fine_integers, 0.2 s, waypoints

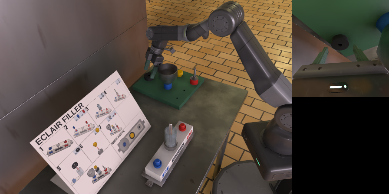R 573 -465 914, 37 12 -92, -31 95 0, 74. Camera 625 575 1668, -2 -74 -67, -99 8 -7
57349,-46528,91417,-4307,27097,850,7431

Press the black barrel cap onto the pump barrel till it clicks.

57324,-46532,89176,-4264,27172,813,7431
